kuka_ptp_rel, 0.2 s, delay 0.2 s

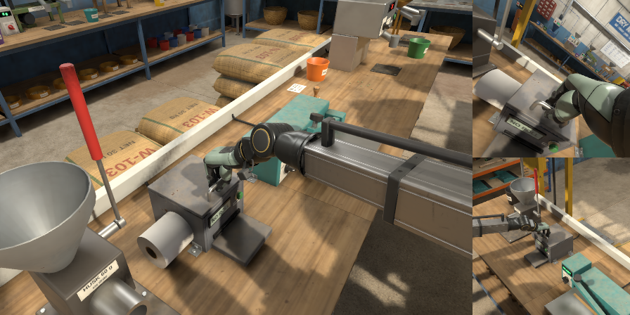R joints 16 80 141 132 20 -36 -27, 833 -165 885, 17 0 -98, 98 0 17, 0, tips 17 40 124, 27 50 126, 4 48 123, -12 47 121. Torso joints 670. Camera 450 292 1407, 46 -66 -59, -82 -57 -1

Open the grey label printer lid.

PTP_REL {A1 -0.27, A2 2.14, A3 3.6, A4 3.6, A5 -1.53, A6 -2.54, A7 1.73}
